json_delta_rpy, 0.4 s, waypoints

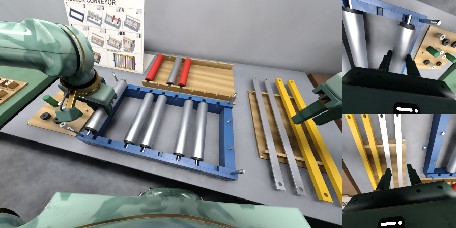R 364 -334 156, -1 0 -100, 0 100 0, 43. L 406 238 94, 9 19 -98, 18 96 21, 37. Base. Head 3 57. Camera 204 4 402, 54 3 -84, 5 -100 0

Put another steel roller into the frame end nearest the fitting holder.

{"right": {"position": {"x": 0.2, "y": -0.4, "z": -0.1}, "rotation": {"roll": 0.1, "pitch": -0.2, "yaw": -0.2}}, "left": {"position": {"x": -1.7, "y": 1.0, "z": -5.5}, "rotation": {"roll": 0.1, "pitch": 0.0, "yaw": 0.0}, "grip": 0.00}, "base": {"forward": 0.2, "left": 0.1, "turn_left": 0.0}}
